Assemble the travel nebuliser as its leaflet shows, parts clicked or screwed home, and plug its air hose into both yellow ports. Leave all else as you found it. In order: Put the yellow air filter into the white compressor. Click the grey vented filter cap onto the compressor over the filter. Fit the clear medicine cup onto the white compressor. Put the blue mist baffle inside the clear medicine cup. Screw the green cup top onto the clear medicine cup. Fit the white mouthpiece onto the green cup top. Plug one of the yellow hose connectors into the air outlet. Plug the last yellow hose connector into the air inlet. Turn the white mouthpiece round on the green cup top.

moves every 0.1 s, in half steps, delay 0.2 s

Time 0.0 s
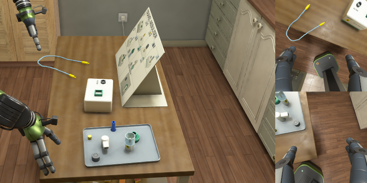C536 R442708449545588487502484401126t500425646i512574647m488574647e347641486 L398685593519598503538495408126t500575645i512426647m488426647e304632566

R498498499 L498498499
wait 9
B502496495
B508485482
L498500499 B515470465
B520458451
R514510494 B523451443
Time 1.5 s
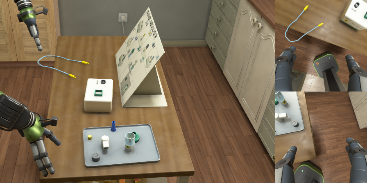C536 R443707444545588485498484401126t500425646i512574647m488574647e353641482 L404685590520598502535495406126t500575645i512426647m488426647e315632565

B524450442
B521456448
B516467460
B509481477
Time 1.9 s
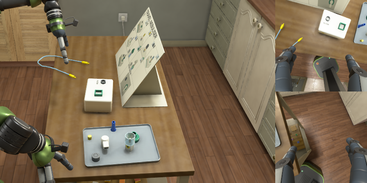C536 R458709415541588478482484403126t500425646i512574647m488574647e372641468 L443686565519598499519495402126t500575645i512426647m488426647e348632556

hold
hold
hold
hold
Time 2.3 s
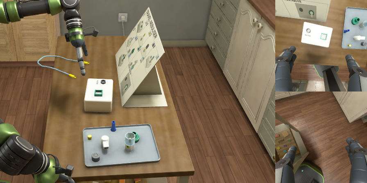C536 R458708405540588476476484404126t500425646i512574647m488574647e375640465 L451685555519598498513495401126t500575645i512426647m488426647e354633553

hold
hold
hold
hold
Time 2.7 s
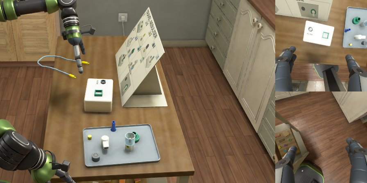C536 R458708405540588475477484404126t500425646i512574647m488574647e375641465 L452685556519598498513495401126t500575645i512426647m488426647e355632553

hold
hold
L498498501
hold
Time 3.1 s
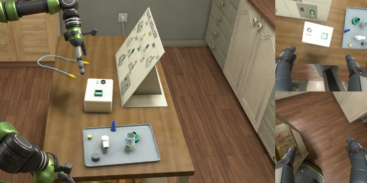C536 R459708405540588475477484404126t500425646i512574647m488574647e375641465 L452685555519598498513495401126t500575645i512426647m488426647e355632553

hold
R498500499497494503500t500507500i500493500m500493500 L496500499500496494500t500492500i500508500m500508500
R498498501494484507500t500512500i500488500m500488500 L489502501498490485500t500488500i500512500m500512500
R497496505489470511500t500511500i500489500m500489500 L476516506495482472500t500488500i500512500m500512500
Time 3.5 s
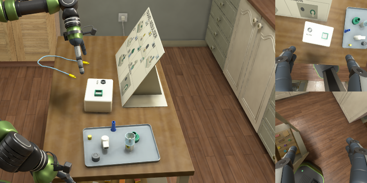C536 R459708405540588475477484404126t500426646i512572647m488572647e375641465 L453685555520598498513495401126t500574646i512428647m488428647e355632553

R497496512485456517500t500511499i500490499m500490499 L460534510492474459500t500489500i500511500m500511500
R498498522481440524500t500511500i500489500m500489500 L439560513490468446500t500492500i500506500m500506500
R501502535478428527500t500511500i500489500m500489500 L425580517485464438500t500492501i500506501m500506501
R503504552478422529500t500512500i500488500m500488500 L425578519485466438500t500499500i500502500m500502500
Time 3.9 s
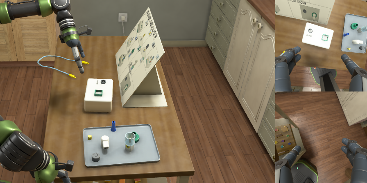C536 R459708406538590477500475403099t500441646i512558647m488558647e377641462 L448690556539592498524487404100t500559646i512442647m488442647e339638550

R505508567478420529500t500511500i500489500m500489500 L437566519485470446500t500497500i500504500m500504500
R506510580478418529500t500511500i500489500m500489500 L457544513488478460500t500498499
R507512593480418530500t500512500i500488500m500488500 L477528508493484473500t500493500i500504500m500504500
R506514601482416528500t500512500i500488500m500488500 L488514505496492484500t500479499i500516500m500516500
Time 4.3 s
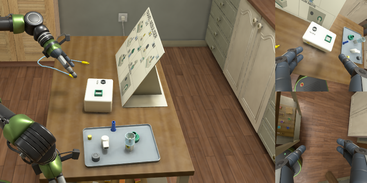C536 R459709414533592480541467415076t500453646i512546647m488546647e378641459 L439700559564577499533472410093t500556646i512445647m488445647e319641544

R508516610483416526500t500512500i500488500m500488500 Lt500495500i500504500m500504500
R507518614485416525500t500504500i500497500m500497500 Lt500505499i500497499m500497499
R508518618488416524500t500509498i500493499m500493499
R507518622488416524500t500504500i500496500m500496500 Lt500508500
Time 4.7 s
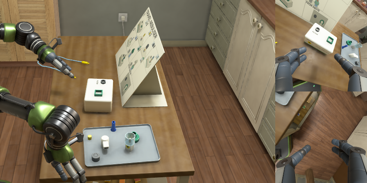C536 R461712434525595484583470453048t500467646i512532647m488532647e379641457 L437703560570571500534466412076t500546646i512453647m488453647e316641544

R507518624490416522500t500504500i500495500m500495500
R506522626491416520500t500508499i500494499m500494499 Li500499500m500499500
R508524618493420519500t500520493i500484496m500484496
R504518586494442513500t500499500i500499500m500499500
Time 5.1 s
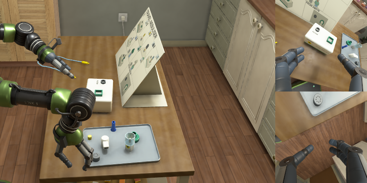C536 R462716454519597488598480499038t500473645i512527647m488527647e384641456 L437703560570571500534466412090t500554646i512447646m488447646e316641543

Rt500494502
R500502516
hold
hold
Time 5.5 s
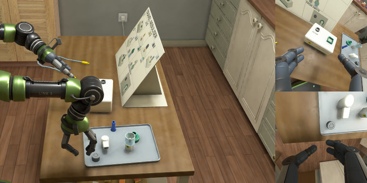C536 R463718465516598490596486524032t500475645i512524646m488524646e389641457 L437703560570571500534466412090t500554646i512447646m488447646e316641543

hold
hold
L500498500
hold
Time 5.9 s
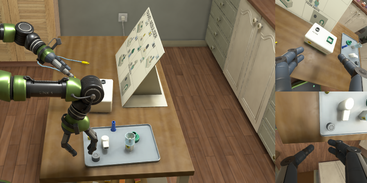C536 R463718465516598490596486524036t500473646i512526646m488526646e389641457 L437703560570571500534466412090t500554646i512447646m488447646e316641543

R496498499
hold
hold
hold
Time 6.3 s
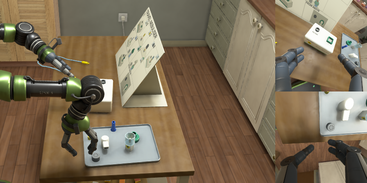C536 R463718465516598490596486524036t500473646i512526646m488526646e389641457 L437703560570571500534466412090t500554646i512447646m488447646e316641544

hold
R496498501501494496500
R496496501503486490500
R496498509505472481500
R495498517506460470500
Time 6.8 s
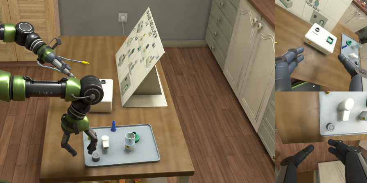C536 R463718465518598491595485527036t500473646i512526646m488526646e387641457 L437703560570571500534466412090t500554646i512447646m488447646e316641544

R496504540503444466500
R498506562497432464500
R502510587491424473500
R505514605483420485500
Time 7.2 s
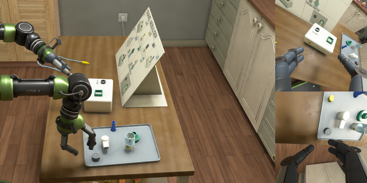C536 R463718470536593501580469551036t500473646i512526646m488526646e377641454 L437703560570571500534466412090t500554646i512447646m488447646e316641544

R508516612478422505500
R511518608474424520500
R510518596474428537500
R508518581475434547500
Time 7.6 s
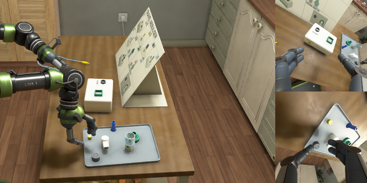C536 R465721488536593507549475583036t500473646i512526646m488526646e383641455 L437703560570571500534466412090t500554646i512447646m488447646e316641544

R507516560479444548500
R504516538484454543500
R503516521489468532500
R500514508495480519500
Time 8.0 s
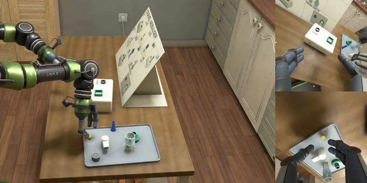C536 R466725499509600502521496598036t500473646i512526646m488526646e398639467 L437703560570571500534466412090t500554646i512447646m488447646e316641543

R499508502497490510500
hold
R498500499
hold
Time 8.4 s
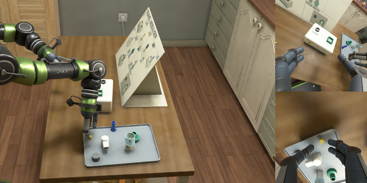C536 R466727500500600500512500599036t500473646i512526646m488526646e403638471 L437703560570571500534466412090t500554646i512447646m488447646e316641543

hold
R498506499t500506500i500495500m500495500
R498516499
R498526501t500506500
R496534501t500506500i500495500m500495500
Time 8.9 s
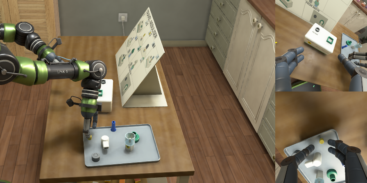C536 R466728500500600500512500599030t500476646i512523647m488523647e404638471 L437703560570571500534466412090t500554646i512447646m488447646e316641543

R496534501t500506500i500495500m500495500
R496530499t500506500i500495500m500495500
R498520499t500506500i500495500m500495500
R498512499t500506500i500495500m500495500
